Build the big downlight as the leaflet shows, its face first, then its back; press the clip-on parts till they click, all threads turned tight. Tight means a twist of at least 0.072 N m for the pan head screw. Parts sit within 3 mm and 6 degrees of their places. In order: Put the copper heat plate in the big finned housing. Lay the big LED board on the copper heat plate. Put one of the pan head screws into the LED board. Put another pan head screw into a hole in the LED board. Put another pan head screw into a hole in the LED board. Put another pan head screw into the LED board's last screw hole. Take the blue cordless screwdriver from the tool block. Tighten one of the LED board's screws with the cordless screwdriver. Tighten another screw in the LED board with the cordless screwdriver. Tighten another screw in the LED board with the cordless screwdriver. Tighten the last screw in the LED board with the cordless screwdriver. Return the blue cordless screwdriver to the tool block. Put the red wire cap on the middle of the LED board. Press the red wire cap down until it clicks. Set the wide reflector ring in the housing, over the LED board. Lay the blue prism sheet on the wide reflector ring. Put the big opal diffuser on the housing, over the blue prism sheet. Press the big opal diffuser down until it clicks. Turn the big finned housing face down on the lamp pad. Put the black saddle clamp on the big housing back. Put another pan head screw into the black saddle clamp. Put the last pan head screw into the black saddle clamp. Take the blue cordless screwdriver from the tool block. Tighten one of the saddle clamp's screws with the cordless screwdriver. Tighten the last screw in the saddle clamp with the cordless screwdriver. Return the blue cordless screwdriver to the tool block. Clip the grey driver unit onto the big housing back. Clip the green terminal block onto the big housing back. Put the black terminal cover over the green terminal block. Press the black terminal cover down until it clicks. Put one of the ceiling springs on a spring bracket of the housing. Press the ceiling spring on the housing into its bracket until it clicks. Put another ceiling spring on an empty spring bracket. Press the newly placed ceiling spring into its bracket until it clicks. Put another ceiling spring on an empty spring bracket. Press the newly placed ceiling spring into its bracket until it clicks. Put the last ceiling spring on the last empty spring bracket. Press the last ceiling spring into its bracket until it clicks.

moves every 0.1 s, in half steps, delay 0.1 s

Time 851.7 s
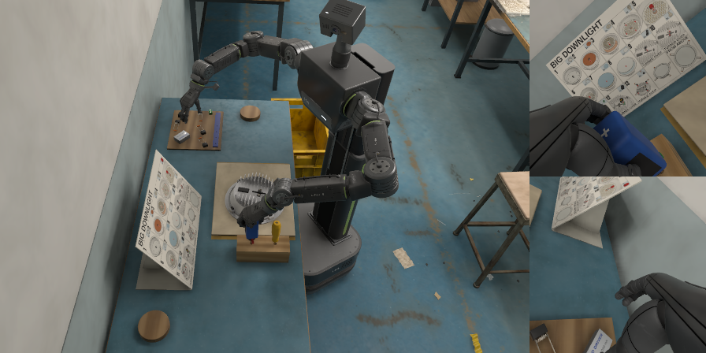C546 R432814630501600500438500422077t512495605i520584605m505584605r491534556l482533550e500766700 L502802483501600505599498512041t514487604i521433605m505434605r491464547l482465543e595733477

R452592511500506503500 L504482501t500506500i500495500m500494500r500501501l500500501
R455586511 L503466503t499508500i499494500m500493500r500501504
R459578510500504503500 L501454501t499506500i499497500m500496500r500501503l500501503e504482501
R467560507501504501500 L500442500t499502500m500499500r500501506l501503504e503474503
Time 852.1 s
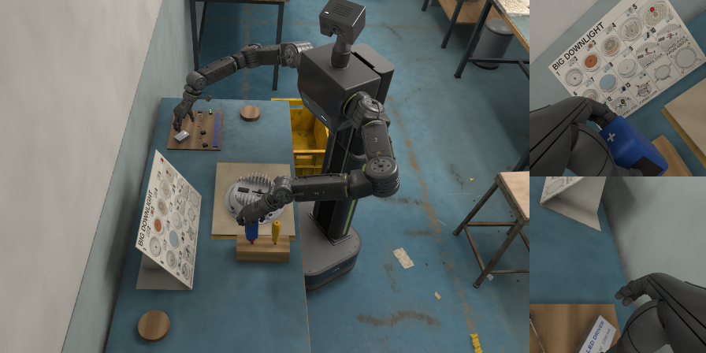C546 R424829632501600500436500423077t512495605i520584605m505584605r491534556l482533550e499776693 L502798483501600505599499512053t514493604i520428605m505428605r491465550l481465544e596732477

R477542506 L506432500l501502505
R489524503 L530432501499500499500
L557436503497500500500r500500502
L586446501l500500501
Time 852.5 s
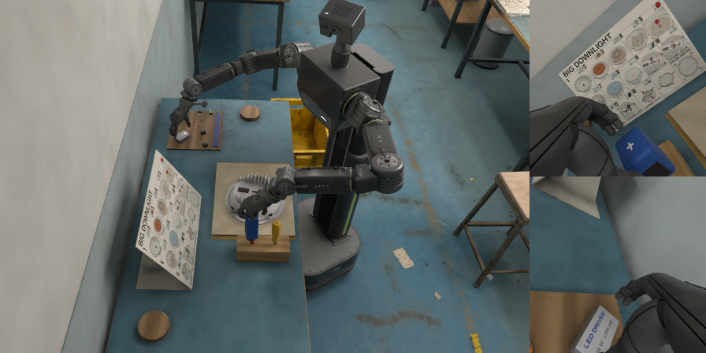C546 R421835633501600500435501424077t512495605i520584605m505584605r491534556l482533550e498780690 L505787483501600504599499513053t513493604i520428605m505428605r491466555l482468549e602728477

L606452501497502500500l500500501
L617460501497502500500
L619464503496502499500
L613468503496502499500
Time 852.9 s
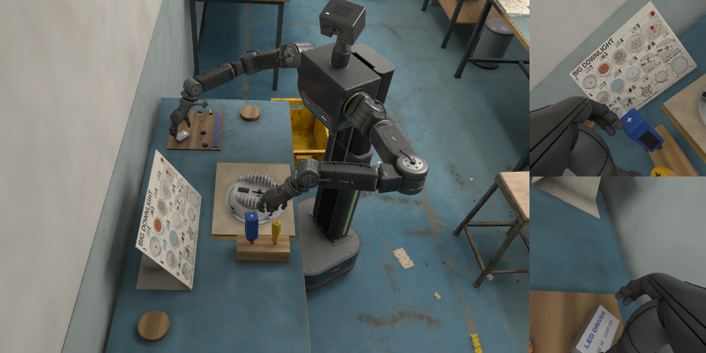C546 R421835633500600500435500424077t512495605i520584605m505584605r491534556l482533550e498780689 L523779483500600502599500512053t513493604i520428605m505428605r491466555l482468550e621733480

L602472503496502499500
L581478504
L559484503499502499500
L535490501
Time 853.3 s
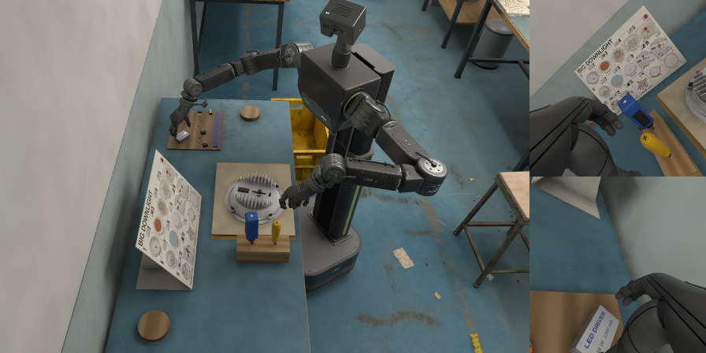C546 R421835633500600500435500424077t512495605i520584605m505584605r491534556l482533550e497780689 L538775483500600500599500511053t513493604i520428605m505428605r491466555l482468550e635740486

hold
hold
hold
hold
hold
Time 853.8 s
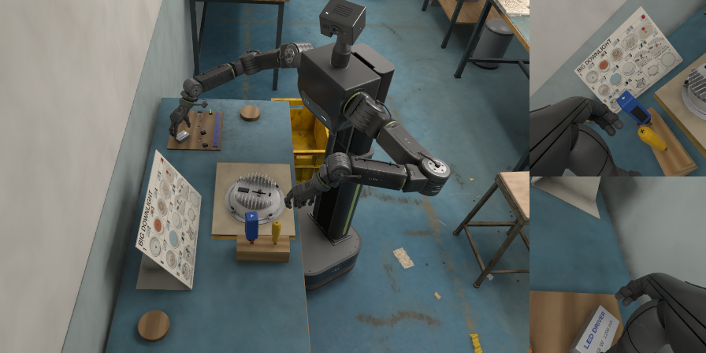C546 R421835633500600500435500424077t512495605i520584605m505584605r491534556l482533550e497780689 L540775483500600500599500511053t513493604i520428605m505428605r491466555l482468550e637741487

R501496501
R500496503
hold
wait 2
R500518500
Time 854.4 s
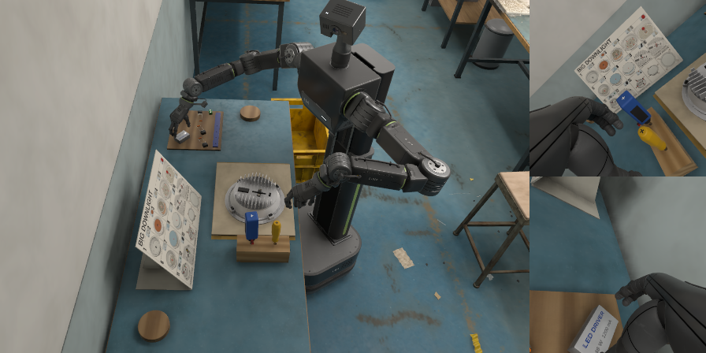C546 R421834633500600501435500424077t512495605i520584605m505584605r491534556l482533550e497780689 L540775483501600500599499511053t513493604i520428605m505428605r491466555l482468550e637741487

R499536501
R499546501
R500544503499500501500
R501530501
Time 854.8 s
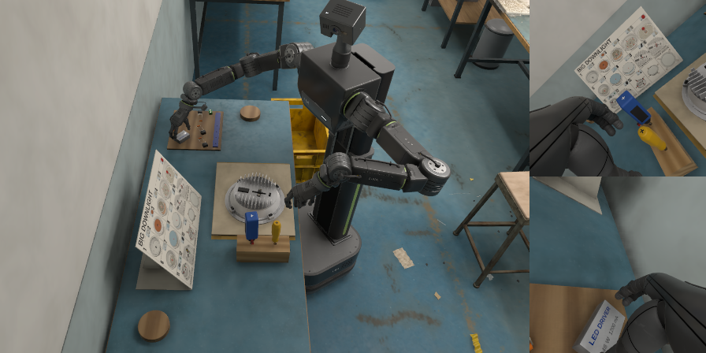C546 R420841633500600500435500424077t512495605i520584605m505584605r491534556l482533550e498783687 L540775483501600500599499511053t513493604i520428605m505428605r491466555l482468550e637741487

hold
hold
Rt500502500i500498500m500497500
Rt500508500i500492500m500491500
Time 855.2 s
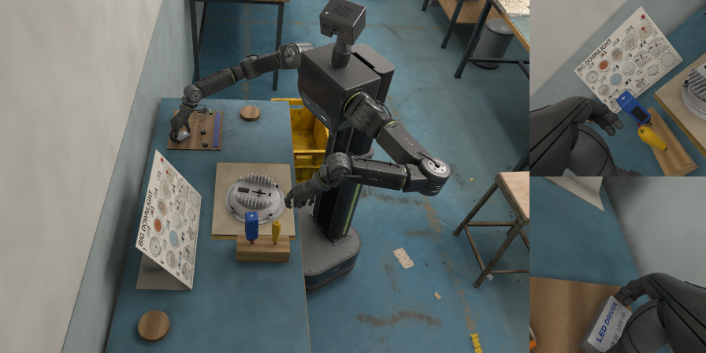C546 R420843633500600500435500424076t512495605i520584606m505583605r491534556l482533550e498783686 L540775483500600500599500511053t513493604i520428605m505428605r491466555l482468550e637741487

Rt500511500i500489500m500488500
Rt500510500i500489500m500488500
Rt500510500i500490500m500495500
Rt500503500i500501500m500499500
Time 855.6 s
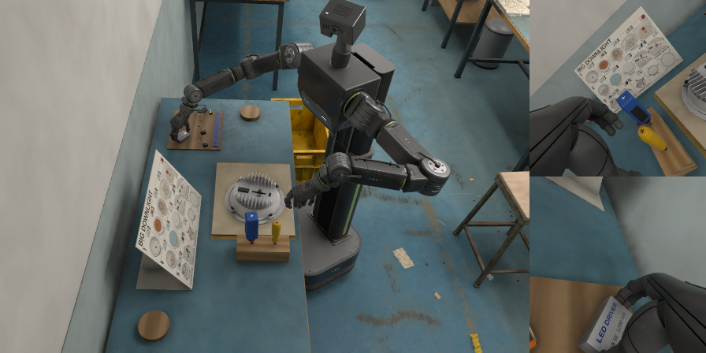C546 R420843633500600500435500424058t512502605i520573606m505573605r491534556l482533550e498783686 L540775483501600500599499511053t513493604i520428605m505428605r491466555l482468550e637741487

Rt501509500i499500500m500498499r500500498l500500498
Rt501514500i499497500m500495499
Ri499495500m500493499r500500497l501500498
Rt500514500i500492500m500491499l501500498
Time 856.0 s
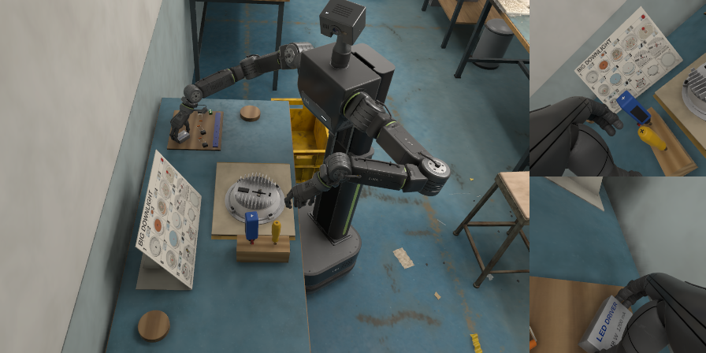C546 R420843633500600500435500424058t513504605i520575605m505575605r492534553l482533548e498783686 L540775483501600500599499511053t513493604i520428605m505428605r491466555l482468550e637741487

Rr500500498
Rr500500498l500500498
Rr500500498l500500498
hold
Rr500500498l500501498
R501496501
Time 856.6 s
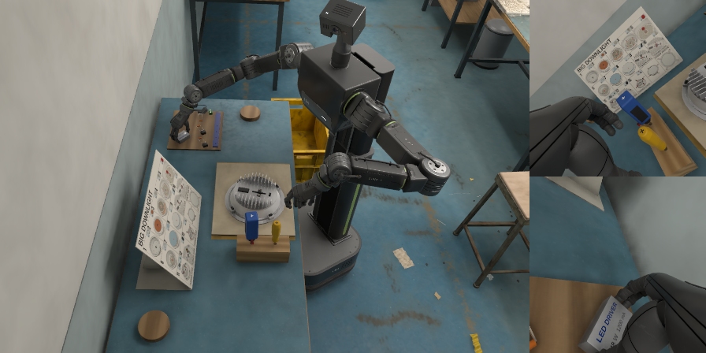C546 R420843633500600500435500424057t512504605i520574605m506574605r492534550l482533545e498783686 L540775483501600500599499511053t513493604i520428605m505428605r491466555l482468550e637741487

R501492501
R501486501r500501498l500501499
R501478501
R511476489500492500500
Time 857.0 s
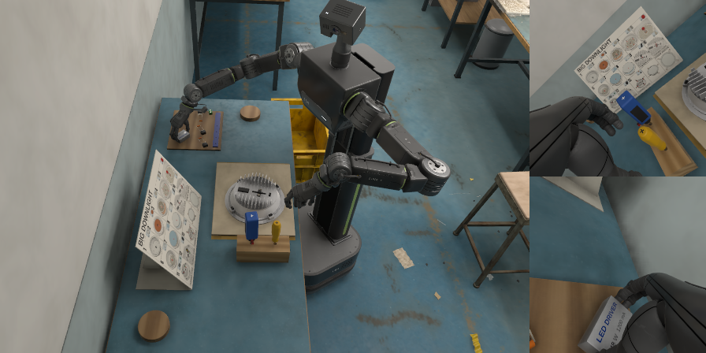C546 R420841633500600500435500424057t512504605i520574605m506574605r492535548l482535544e498783687 L540775483501600500599499511053t513493604i520428605m505428605r491466555l482468550e637741487

R527476470500478500500
R545478449500464500500
R556476438500456500500
R562472429499452499500r500501499l500500499
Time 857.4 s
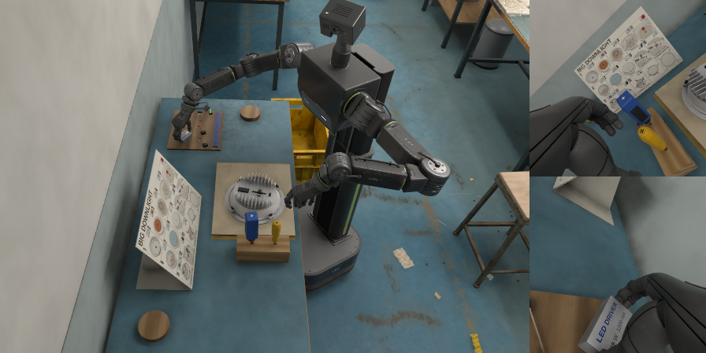C546 R426838626499600500448500414057t512504605i520574605m506574605r492535548l482535543e498782687 L540775483501600500599499511053t513493604i520428605m505428605r491466555l482468550e637741487

R565470426499452499500
R566470425499452499500
R566468425500452500500
R566468425500452500500
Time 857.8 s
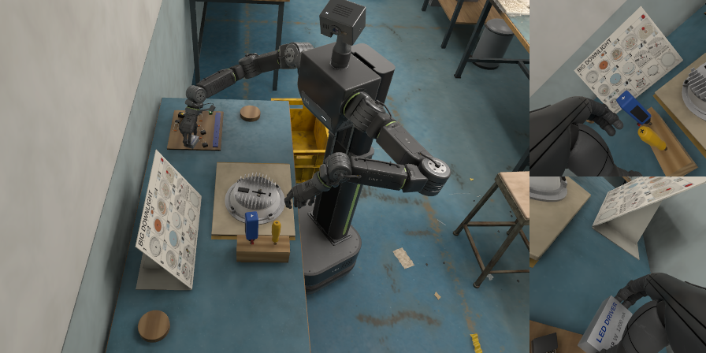C546 R437833614500600500474500404057t512504605i520574605m506574605r492536547l482535543e496782685 L540775483501600500599499511053t513493604i520428605m505428605r491466555l482468550e637741487

R565468426499452499500
R565468426499452499500
R565468426499452499500
R566468425500452500500
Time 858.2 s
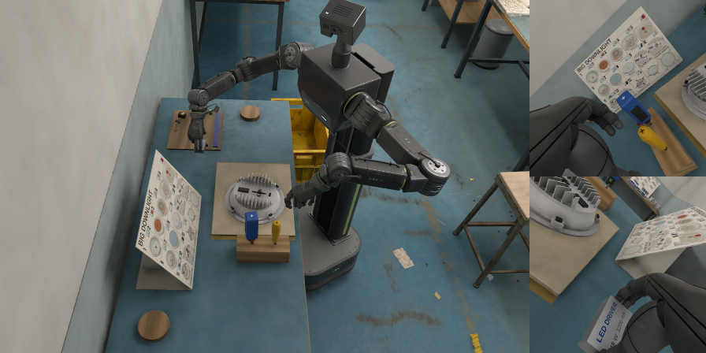C546 R447828601500600500501500400057t512504605i520574605m506574605r492536547l482535543e493784680 L540775483501600500599499511053t513493604i520428605m505428605r491466555l482468550e637741487

R566468425500452500500e470496453
R566468425499452499500e462482453
R565470426499452499500e456474453
R565472426499452499500e455472449
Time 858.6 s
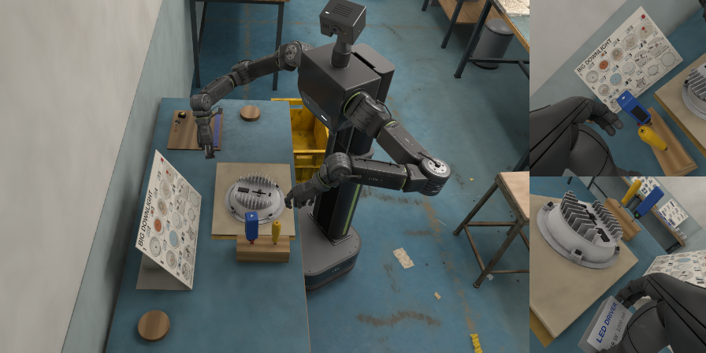C546 R458823588500600500529500404057t512504605i520574605m506574605r492536547l482535543e488782673 L540775483501600500599499511053t513493604i520428605m505428605r491466555l482468550e637741487

R565474426500452500500e456472442
R565474426500452500500e457470435
R565474426499452499500e459468428
R565478426499454499500e462468422
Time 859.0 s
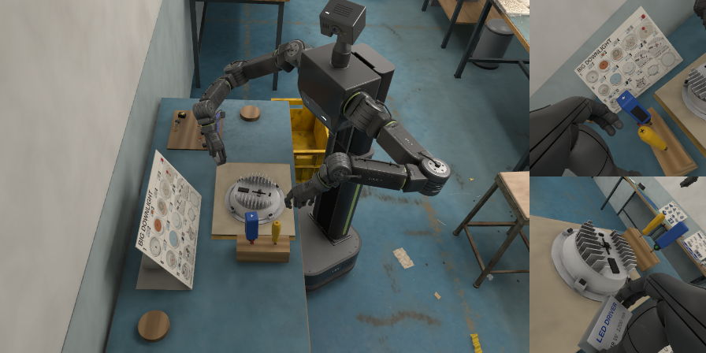C546 R469818575500600500555500416057t512504605i520574605m506574605r492536547l482535543e480777662 L540775483501600500599499511053t513493604i520428605m505428605r491466555l482468550e637741487

R566480425499454499500e464466417
R566484425500454500500e469464410
R566488425500452500500e474462404
R566496425500452500500e481464397
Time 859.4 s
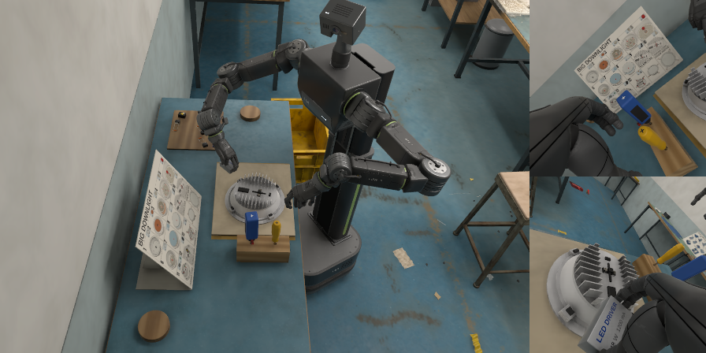C546 R480816562500600500575500434057t512504605i520574605m506574605r492536547l482535543e475771648 L540775483501600500599499511053t513493604i520428605m505428605r491466555l482468550e637741487

R566506425499452499500e490466394
R561522433499454499500e498470394
R548538446500454500500e507476400
R534544463499454501500e511480415
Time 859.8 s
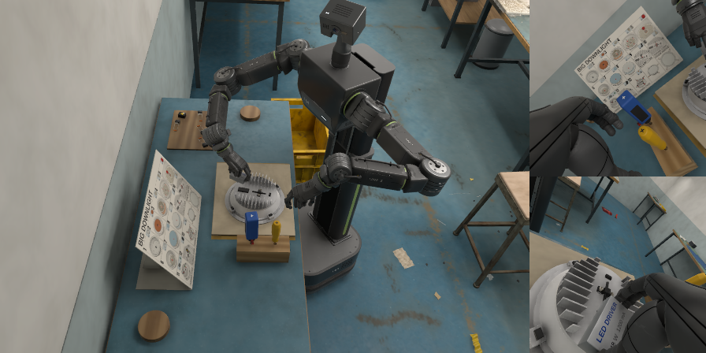C546 R490819550501600500591500458057t512504605i520574605m506574605r492536547l482535543e474766630 L540775483500600500599499511053t513493604i520428605m505428605r491466555l482468550e637741487

R520540480499454501500e513484428
R510528493497462500500e510486448
R503514500500476500500
hold
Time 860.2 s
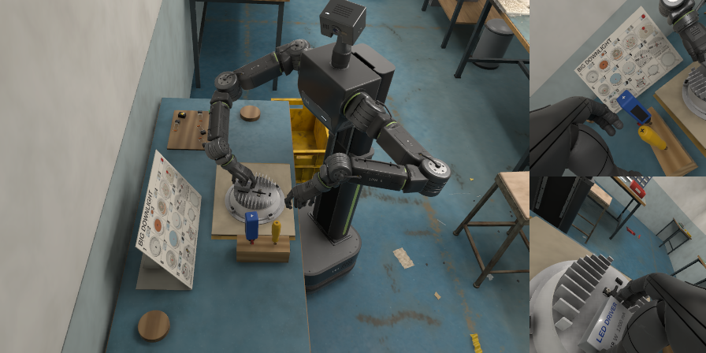C546 R493825547501600500598499480057t512504605i520574605m506574605r492536547l482535543e475764620 L540775483500600500599499511053t513493604i520428605m505428605r491466555l482468550e637741487

hold
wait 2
R503500503t502523498i499490500m499488499l500500501
R503502503t503531495i499486499m499484497
R503506503t503532495i499485499e500492492
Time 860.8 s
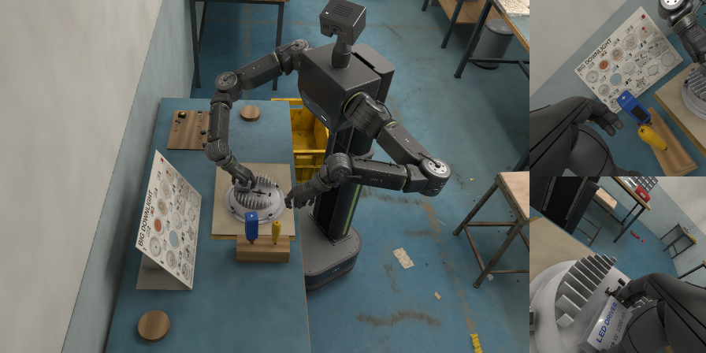C546 R493825547500600500598500481057t513504605i520573606m505573605r492536547l481535543e476763620 L540775483500600500599500511053t513493604i520428605m505428605r491466555l482468550e637741487

R503506503501500501500m500484497e500488489
R503506500t501532495l501500499e501492490
R503508500e503498492
R501510501
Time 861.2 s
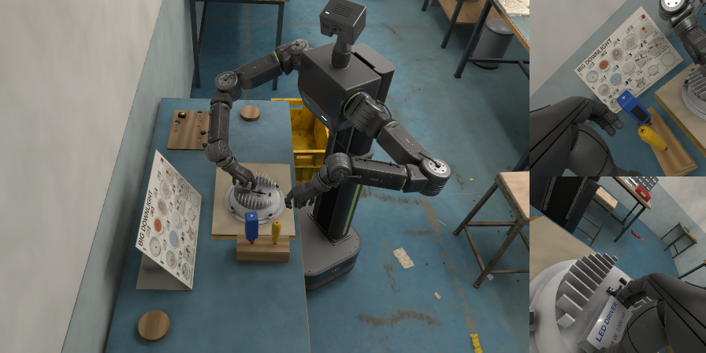C546 R493827547500600501598500481056t513505605i520573605m506573605r492536547l482535543e476762618 L540775483500600500599500511053t513493604i520428605m505428605r491466555l482468550e637741487

R501512504
R501512504
R501512504
R500510503
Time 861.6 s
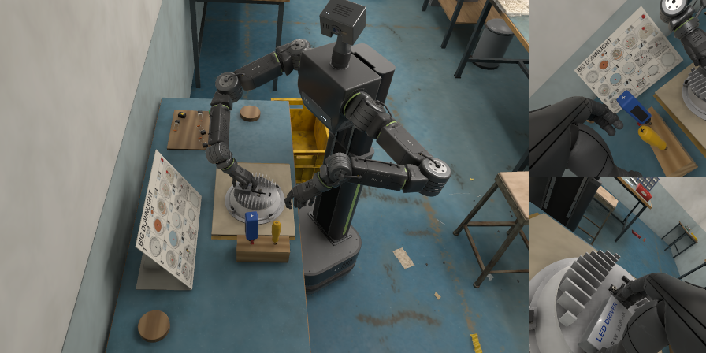C546 R493829547500600501598500481056t513505605i520573605m506573605r492536547l482535542e476763618 L540775483500600500599500511053t513493604i520428605m505428605r491466555l482468550e637741487

hold
hold
hold
Rt502537492i499482498m499481496
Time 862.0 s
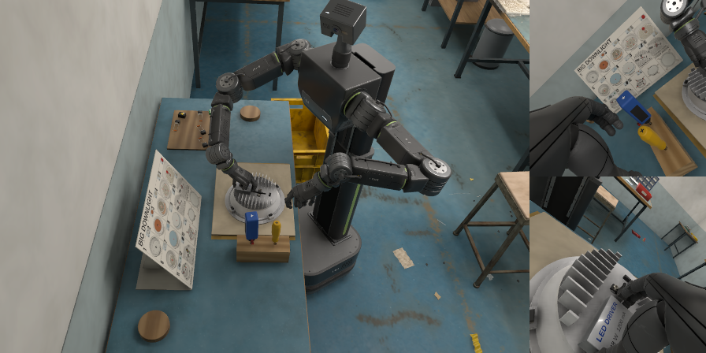C546 R493829547500600501598500481055t513505605i520573605m506573605r492536547l482535542e476763618 L540775483500600500599500511053t513493604i520428605m505428605r491466555l482468550e637740487

Rt503546486i498477497m499476494
Rt504548485i498476496m499475493
R500508503t504548484i498475496
R500514503
R500518503
R500522503
R500524503
R499526501
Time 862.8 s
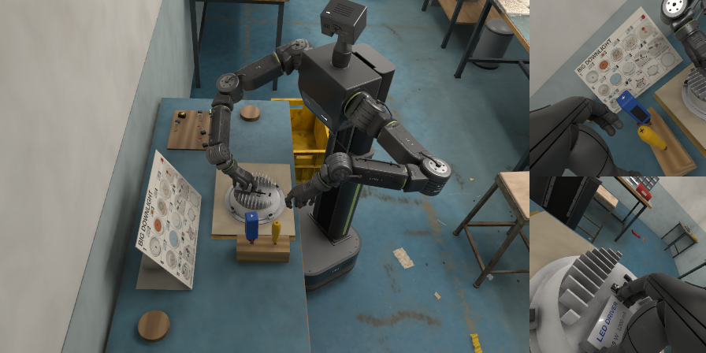C546 R493830547500600501598500481055t513504604i520572605m506572604r492536547l482535542e477764618 L540775483500600500599500511053t513493604i520428605m505428605r491466555l482468550e637740487

R499526501501500501500
L497500500
hold
hold
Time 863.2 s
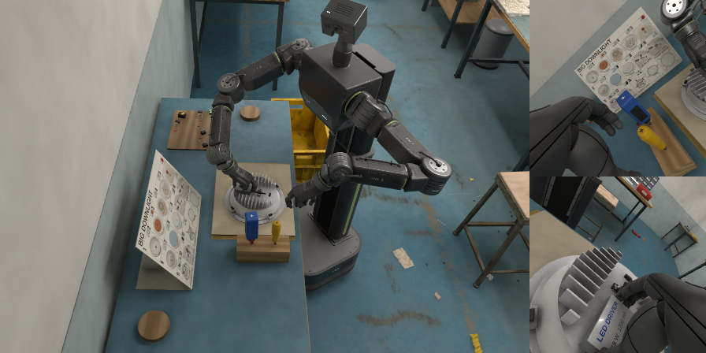C546 R493830547500600501598500481055t513504604i520572605m506572604r492536547l482535542e477764617 L540775483500600500599500511053t513493604i520428605m505428605r491466555l482468550e636740487

R499516504t501527497i499488499m499487498
R499510504t499500500i500500501m500499500
R499508504t500499500i500501500m500501500
Rt500499500i500501500m500501500
R499498504t500499500i500501500m500501501
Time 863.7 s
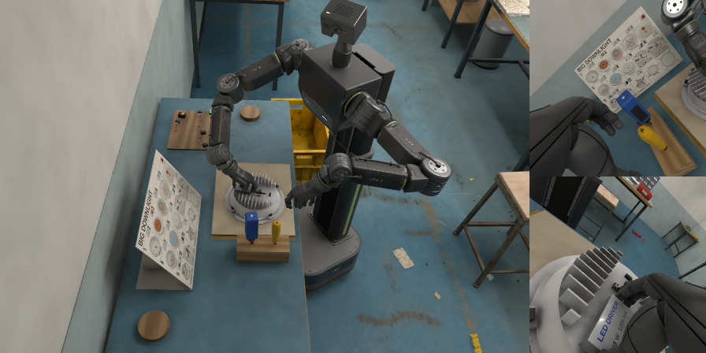C546 R493831547500600501598501481060t513502604i520575605m506574604r492536547l482535542e477764618 L540775483501600500599499511053t513493604i520428605m505428605r491466555l482468550e636741487

R501488504t500498499i500502500m500501500
R501482504t500493499i500508500m500507500r500500502l500499501
R500478503t500494500i499509500m500510500r500499503l500499504
R500482503t500497501i499505500m500507501r500499506
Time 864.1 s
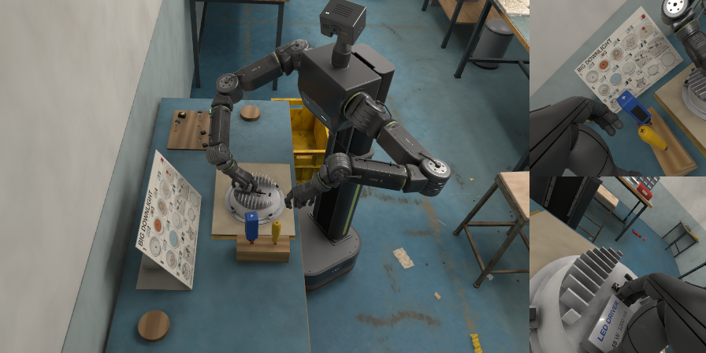C546 R493829547499600501598501481069t513498604i521580605m506579604r492535548l482534543e476763618 L540775483500600500599500511053t513493604i520428605m505428605r491466555l482468550e637741487

Rt500501501i500499500m500501501r500499505l500499505
Ri500496500m500496500
Rt500502500l500499503
Rr500500502
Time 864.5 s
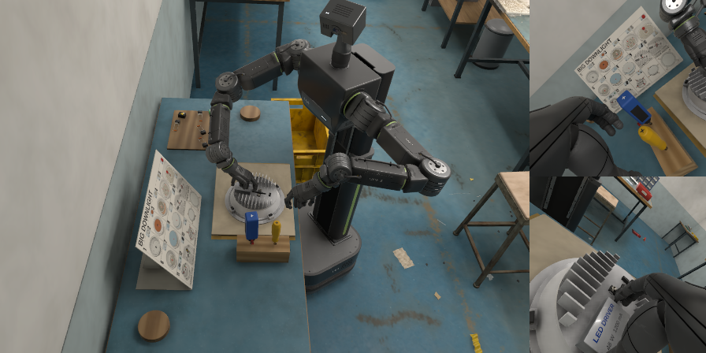C546 R493828547499600501598501481071t513497604i520581605m506581605r492534553l482533548e476763619 L540775483500600500599500511053t513493604i520428605m505428605r491466555l482468550e637741487

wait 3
R500500503
hold
hold
Rm500499500
Rt500498500i498503500m499490499
Rt500495500i496506500m498467485
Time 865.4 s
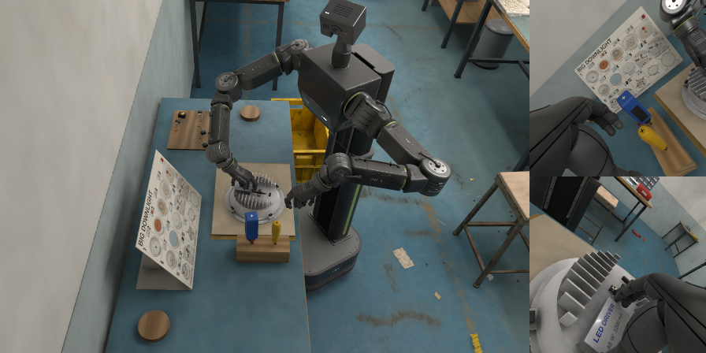C546 R493828547499600501598501481069t513498604i520580605m506580605r492534555l482532550e476763619 L540775483500600500599500511053t513493604i520428605m505428605r491466555l482468550e637741487

Rt500492499i494508499m499461470
Rt500493499i495505499m500464461
Rm502482470
R500500503
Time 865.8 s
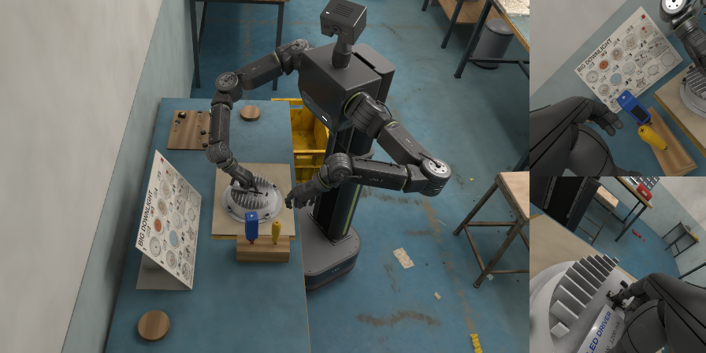C546 R493828547499600501598501481061t513490603i514588604m505539572r492534555l482532550e476763619 L540775483500600500599500511053t513493604i520428605m505428605r491466555l482468550e637740487

Ri499501500m500499495
hold
R500490508500502500500t500505501i499490501
R496474518500506500500t500511501i500488501m500500499
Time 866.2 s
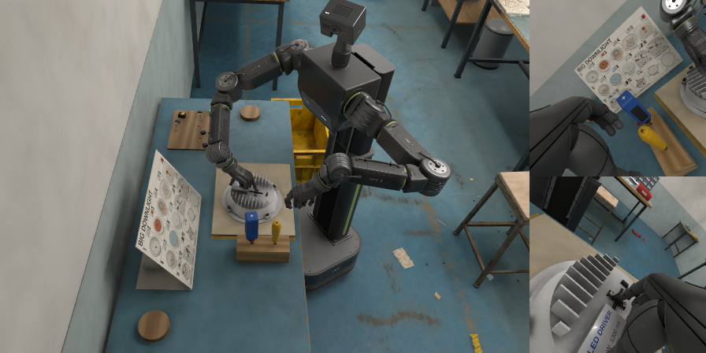C546 R493828547499600501598501481060t513489603i513588604m505537563r492534555l482532550e476763619 L540775483500600500599500511053t513493604i520428605m505428605r491466555l482468550e637741487

R487464541500514500500t500513501i500488501e476476552
R476464572500520500500t500513500i500489500e469472588
R468472600499526499500t500512500i500488500e469474616
R462482620499528499500t500505500i500498500e476476634
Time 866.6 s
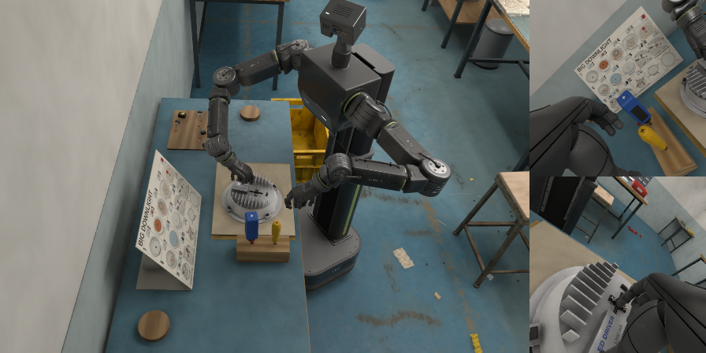C546 R490823555499600501596501473037t513504604i513572606m505537562r492534555l482532550e471758632 L540775483500600500599500511053t513493604i520428605m505428605r491466555l482468550e637741487

R459492629499530499500t501514499i501489499m500500499
R456500632501532499500t500501500i500497500m501500500
R456506632501532499500t500503500
R458510633501532499500t500511499i501488498m500500499
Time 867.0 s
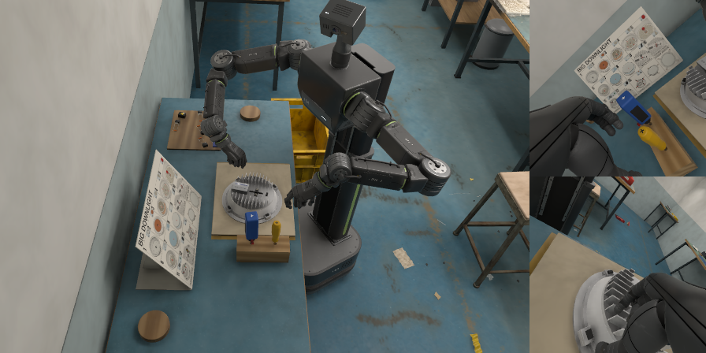C546 R483821576499600500590501456024t513513604i513563605m505537562r492534555l482532550e470756656 L540775483500600500599500511053t513493604i520428605m505428605r491466555l482468550e637741487

R459512632501532499500t500501500i500501500m499500500e531484627
R459514632500530500500e537480616
R458516630500530500500m500500501
R458518630500530500500
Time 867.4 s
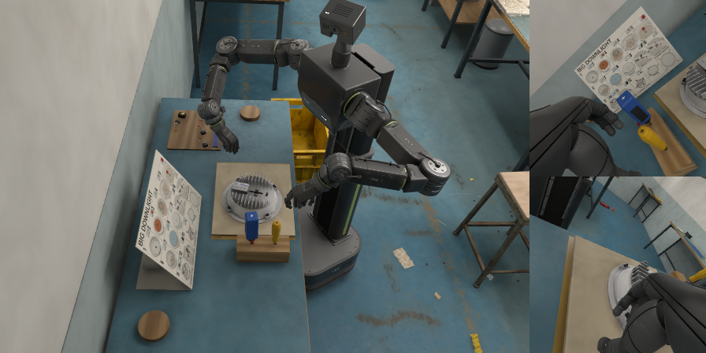C546 R476823597500600500580500440022t513515604i513563605m505537562r492534555l482532550e477753677 L540775483500600500599500511053t513493604i520428605m505428605r491466555l482468550e637741487

R458520630501532499500
R458520630501532499500
R456520629500532500500
R458520630500532500500
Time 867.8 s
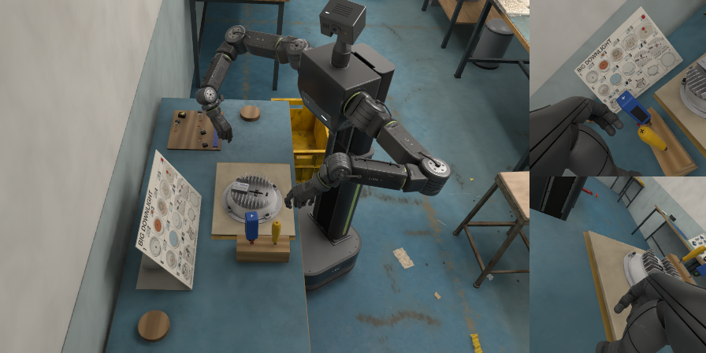C546 R469827619501600500568500426024t513514604i513565605m505537562r492534555l482532550e486750693 L540775483500600500599500511053t513493604i520428605m505428605r491466555l482468550e637741487

R459520629501530501500
R459520629501530501500
R458520627501530501500
R458520627500532500500
